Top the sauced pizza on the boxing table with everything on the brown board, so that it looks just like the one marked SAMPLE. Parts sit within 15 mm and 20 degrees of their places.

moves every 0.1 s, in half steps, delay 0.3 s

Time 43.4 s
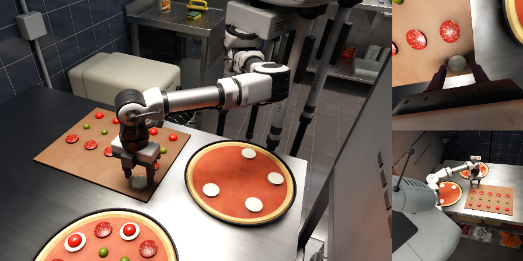C538 R472648376500600500593500464056e556588410

R500502500500500500497
hold
R500500500500500500497
hold
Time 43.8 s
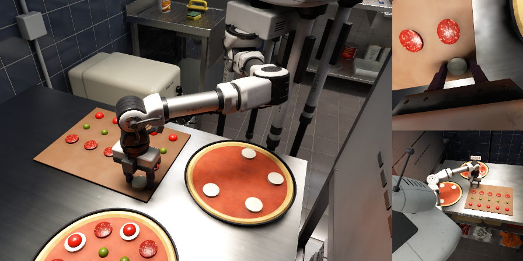C538 R472651376500600500593500464053e556589409

R500500500500500500497
hold
R500500500500500500497
hold
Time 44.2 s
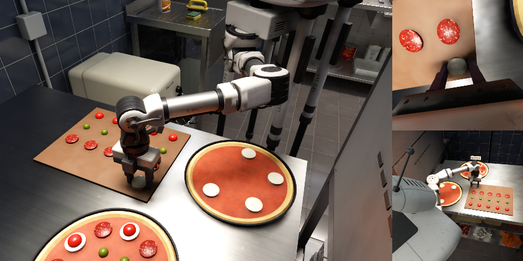C538 R472652376500600500593500464047e556589409

R500500500500500500497
R500494500
R500478500500500500497
R507464504500500500497
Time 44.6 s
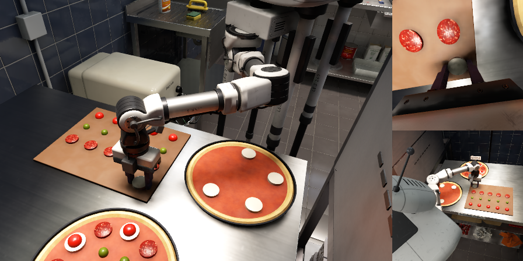C538 R472652376500600500593500464043e556589409

R527460513500500500497
R551466525500500500497
R574476533e580472520
R587486539500500500497e593474526
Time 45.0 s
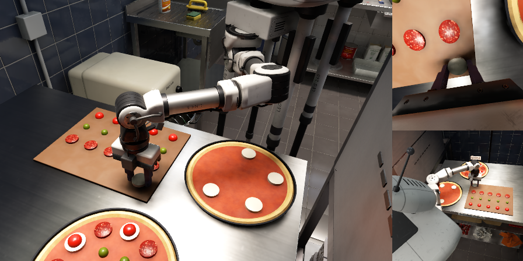C538 R472648377500600500593500464042e556588410

R592494543
R594498544
R594500544
R594504544
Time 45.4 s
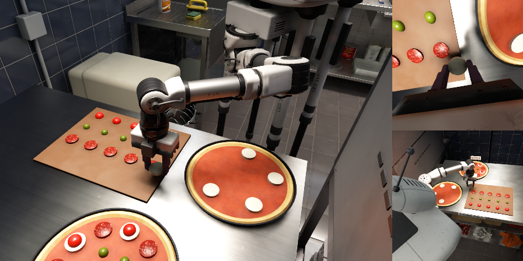C538 R486642383500600500593500464042e570582414

R594506544
R589510540
R575512536
R557516526
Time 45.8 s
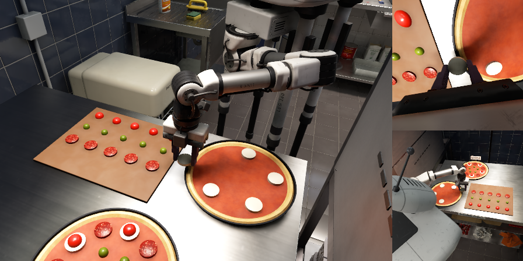C538 R504642392500600500593500464042e590581421

R535516516
R516514508
hold
hold
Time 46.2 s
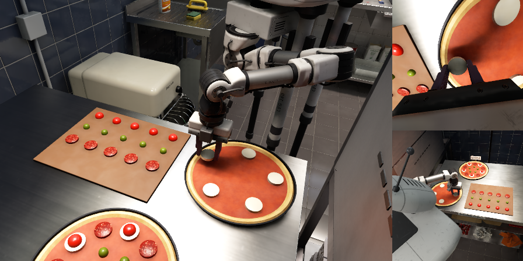C538 R520644399500600500593500464042e604582430

hold
R501514498
R501526498
R500524500
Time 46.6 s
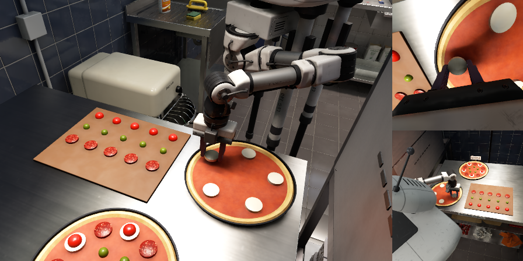C538 R522646400500600500593500464042e606583431

R499512502500500500509
R500504500
R500502500
hold
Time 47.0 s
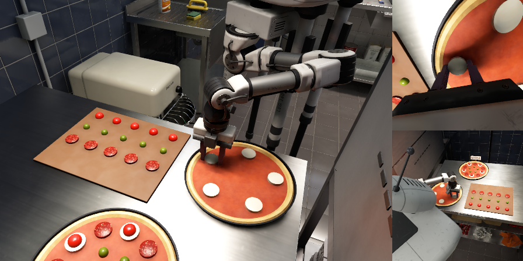C538 R522650400500600500593500464042e606584431

hold
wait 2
R500480500
R494462501
R467456507
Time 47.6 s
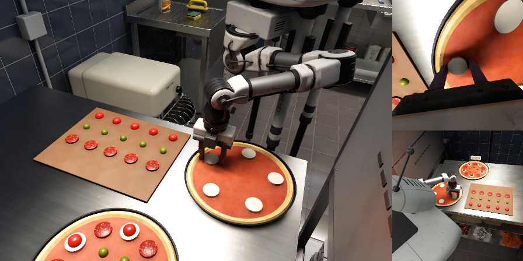C538 R522650400500600500593500464051e606585431

R432466512e447470472
R403476519e422476455
R390486520e412510441
R385492521500498500500e406522439
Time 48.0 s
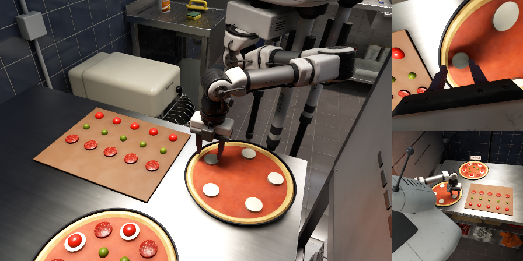C538 R518644401500600500593500464051e604582430

R385498521
R383498523
R383500523499500502500
R383500523
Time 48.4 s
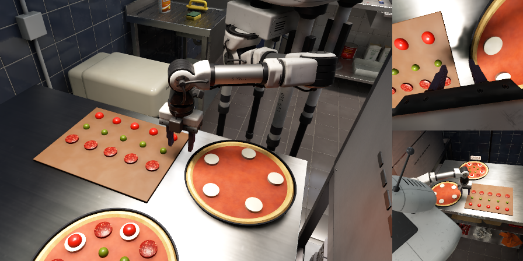C538 R496641404500600500594500465051e587582420

R385500521
R385498521499498502500
R385500521
R385500521
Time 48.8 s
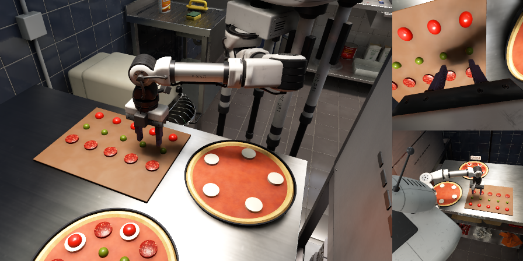C538 R472641409501600500594500465051e565581413

R385500521
R385502521501500503500
R383504523
R386508522
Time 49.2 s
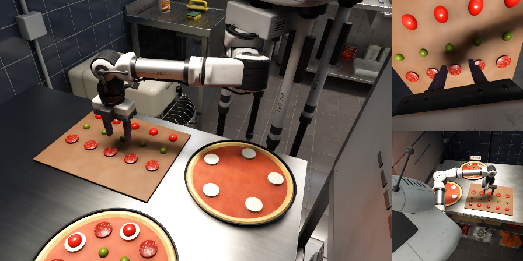C538 R449641413501600500594499466051e541582412

R389512522500498500500
R407520517
R427526511
R458526505
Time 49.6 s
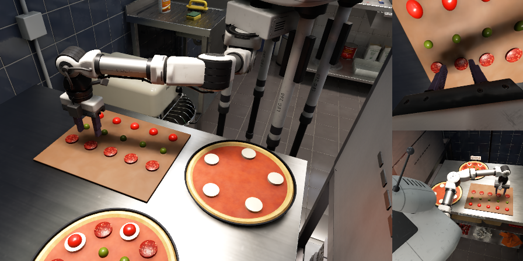C538 R426642418500600500594500466051e518585416

R479522503
hold
hold
R501500498
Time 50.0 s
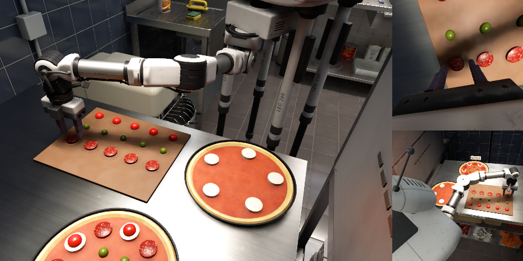C538 R413646420501600500594499467051e503589423

hold
hold
R499512494
R497524491
R497524493
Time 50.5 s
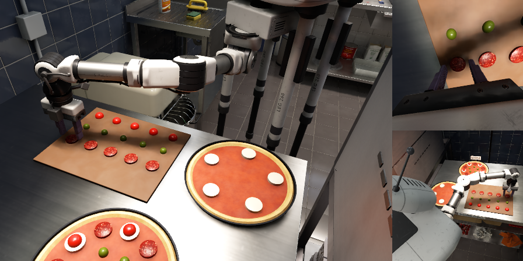C538 R412648420500600500594500467051e502590423

R498512499
R500502500
hold
R500502500500500500486
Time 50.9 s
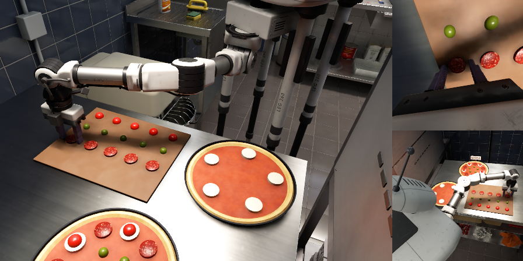C538 R412651419500600500594500467051e502592423

hold
hold
hold
hold
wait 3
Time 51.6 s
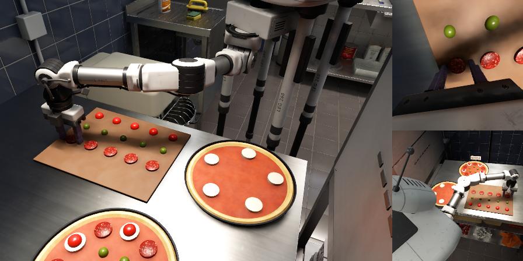C538 R412652419500600500594500467051e502592423

hold
hold
R500480500
R504460498
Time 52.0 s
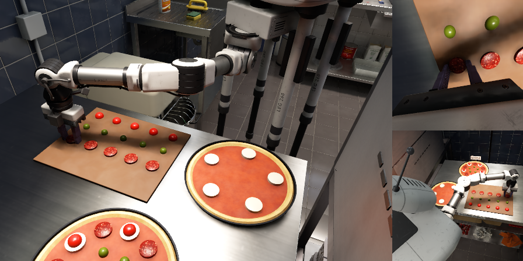C538 R412652419500600500594500467038e502592423

R529454488
R561466478
R589478468
R601486464
R609492463
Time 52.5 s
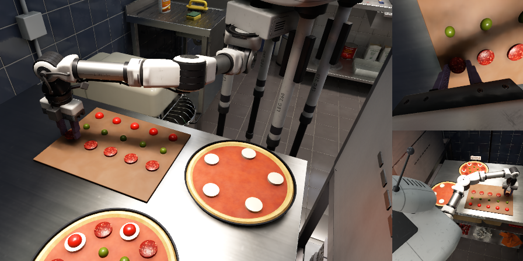C538 R414646418500600500594500466038e504589423

R611496461
R611500461
R611500461e608486486
R611500461
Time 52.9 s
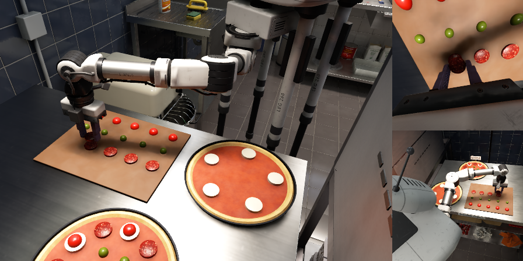C538 R433642411500600500594500467038e523585414

R611500461
R611500461
R611500461
R611500461
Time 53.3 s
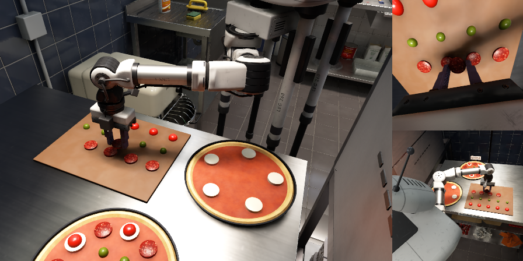C538 R455642404499600500594500467038e545583411

R609502463
R609500463
R609500463
R609500460
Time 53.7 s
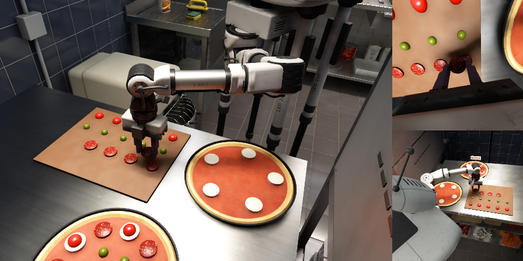C538 R478642396499600500594501467038e566583412

R609502460
R611500461
R609500463
R609500463
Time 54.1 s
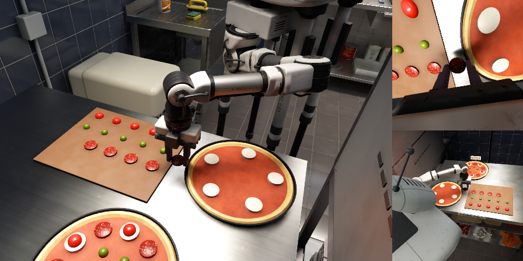C538 R500642388499600500594501467038e585584418

R611500461e560500543
R611500461e556502542
R609502463
R609506463
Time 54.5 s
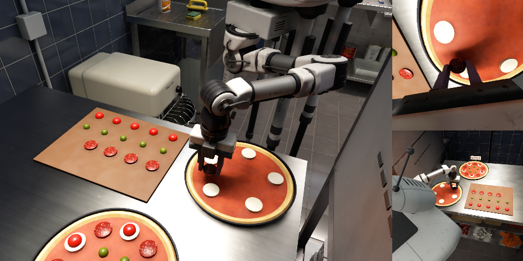C538 R522642381499600500594501467038e600586426

R607508463
R593510469
R573514474
R544516484
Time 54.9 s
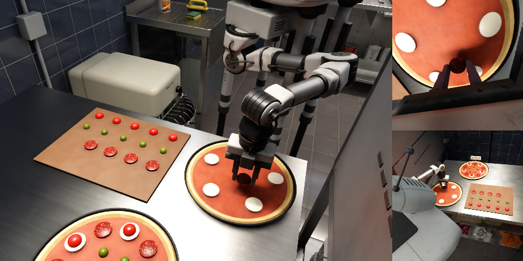C538 R544643373499600501594501467038e611588434

R523514491
R509508497
hold
hold
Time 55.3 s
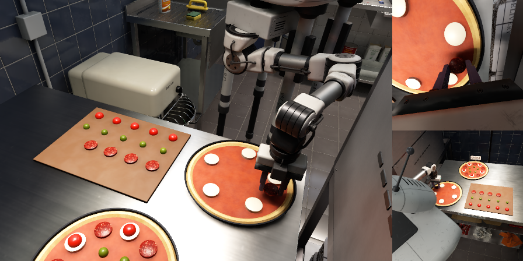C538 R559645368499600501594501467038e616590438

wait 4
R499500502
hold
hold
hold
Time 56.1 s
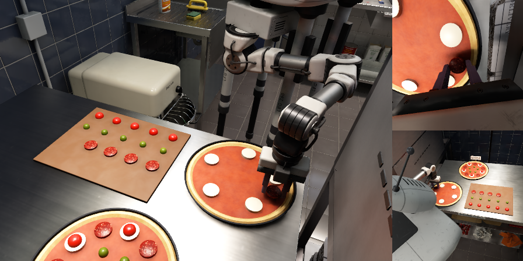C538 R560646367500600500594501467038e616591438

R500514500
R500526500
R500526500
R498514499498500499509
hold
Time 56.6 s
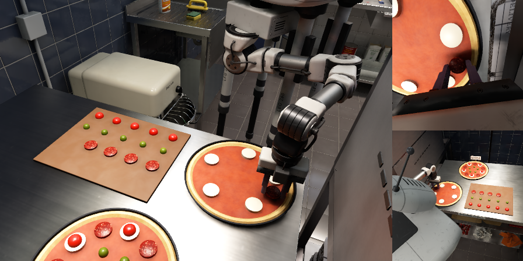C538 R560648368500600500594501467038e616591438

R500500500
hold
hold
hold
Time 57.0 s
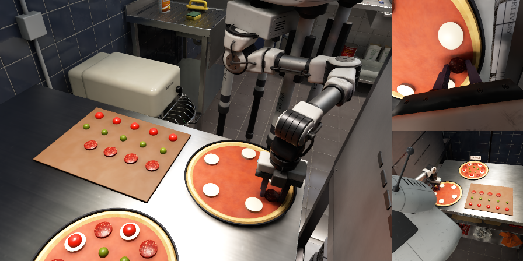C538 R560650368500600500594500467038e616593438

hold
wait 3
R500480500
R493460503500498500506
R465454513
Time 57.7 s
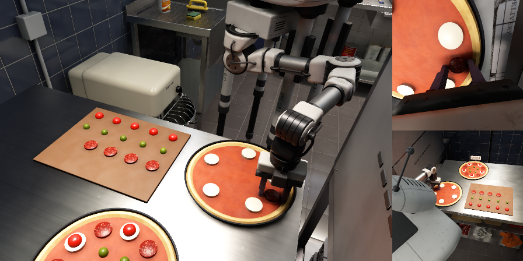C538 R560650368500600500594500467047e616593438

R431464524500498500500
R404478532500498500500
R392486536500496500500
R385494538502496501500
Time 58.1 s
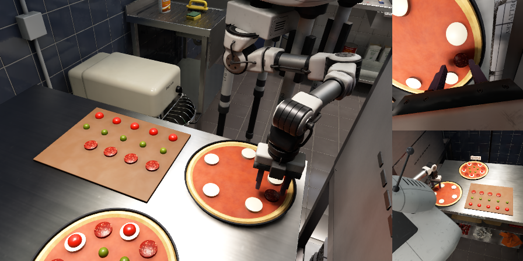C538 R556643369500600500595500468053e615590438

R384496540502496501500
R384500540500496500500
R384500540500496500500
R385500538500496500500
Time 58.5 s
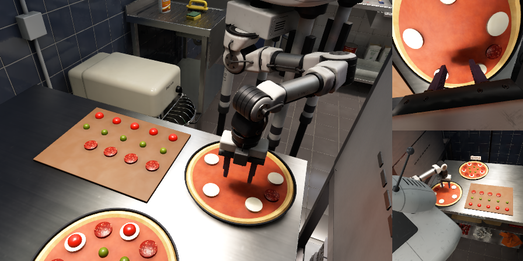C538 R534641376500600500595500470053e607586431

R385500538501496503500e426486463
R387500540501496503500
R386500541
R384498540500496500500
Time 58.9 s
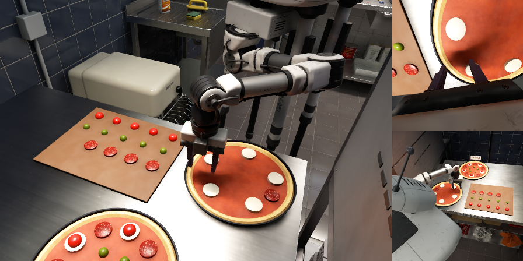C538 R511641384501600500596499473053e594584423

R385500538
R385500538499496502500
R387500540499496502500
R386500541499496502500
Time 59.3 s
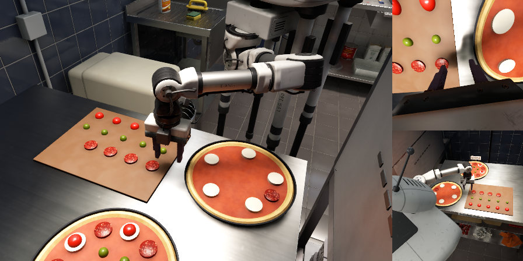C538 R488641392501600500597500476053e577582416

R387500540500496500500
R385502538
R385502538501496503500
R386508541501496503500
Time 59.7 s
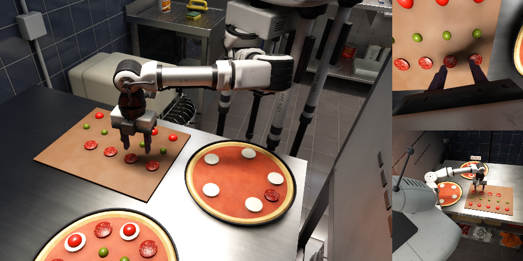C538 R465641400500600500598500478053e557581412

R389512539
R406520533500496500500
R428526524
R457524514499496502500
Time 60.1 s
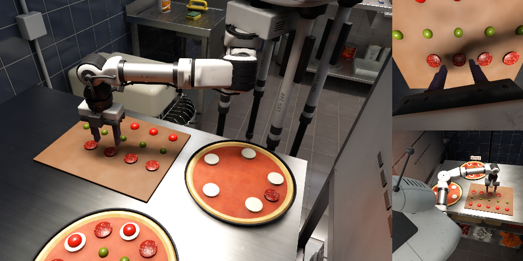C538 R442642408500600500598500481053e534583412

R479520505
R494512501
hold
hold
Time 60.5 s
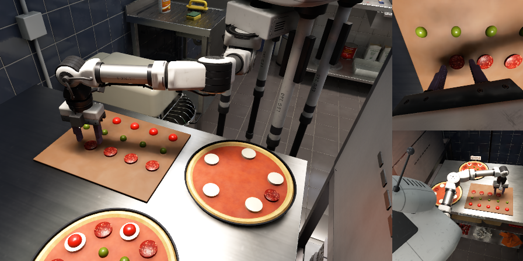C538 R429647413500600500599500483053e519586416

hold
R501512498
R501522498
R501522498
R500512500
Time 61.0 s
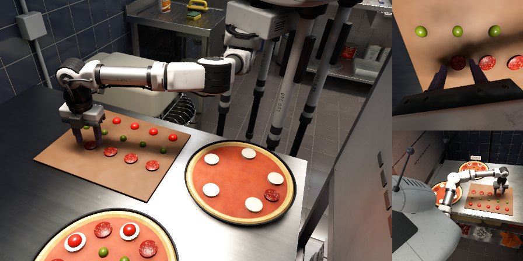C538 R428648413500600500599500483053e518587416

hold
hold
R500500500500500500485
R500502500
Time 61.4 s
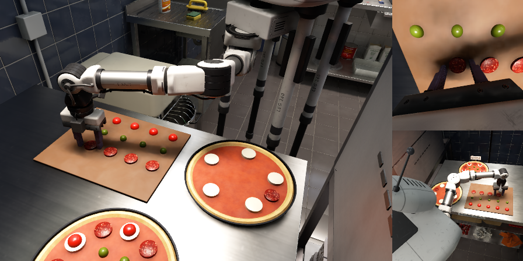C538 R428651412500600500599500483053e519589415

hold
hold
hold
hold
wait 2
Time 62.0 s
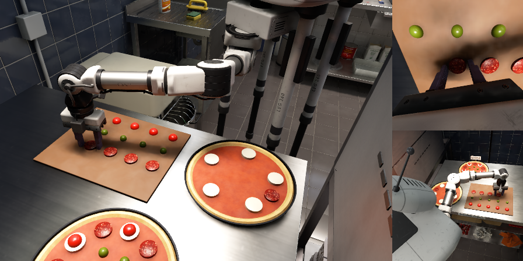C538 R428652412500600500599500483041e519589415

hold
Re502524494
Re499546490
R500502500e498562489
R501500498e496556492
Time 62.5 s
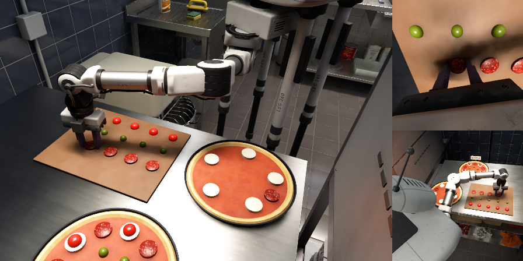C538 R428651412500600500599500483038e519589415

R502482501e495530497
R504462501e497496501
R528456497e526480493
R560464492
